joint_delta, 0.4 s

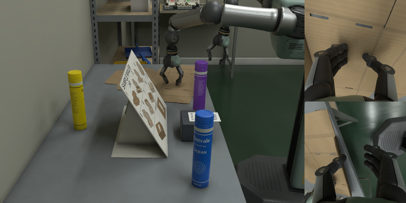R joints 125 35 -125 141 -63 -3 12, 395 -168 86, 20 -1 -98, -98 3 -20, 45, tips 0 -32 145, 23 30 147, 0 31 147, -23 30 146. L joints 98 6 -115 65 -71 19 -24, 614 53 19, -2 0 -100, 100 9 -2, 37, tips 0 27 143, 23 -27 146, 0 -27 146, -23 -27 146. Torso joints 653. Base. Camera 378 1672 624, 19 -89 -40, -98 -20 -1

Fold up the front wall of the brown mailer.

R403509515419479409430500t500500500i500499499m500500500r500500500 L489495494490503505494506t500503502i500498501m500497501r500498501 B500500500
